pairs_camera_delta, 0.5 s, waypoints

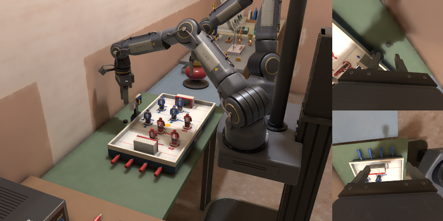R 172 -168 1504, 0 88 47, 91 19 -36, 103. L -182 -51 1415, 0 88 47, -34 -44 83, 41. Base. Camera 746, 0 -88 -47

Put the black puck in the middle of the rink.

R: position x=+0 y=+0 z=+0 | L: position x=-3 y=+75 z=+43 rotation rx=+0.3 ry=+24.6 rz=+13.5 | base forward=+0 left=+0 turn_left=+0.0
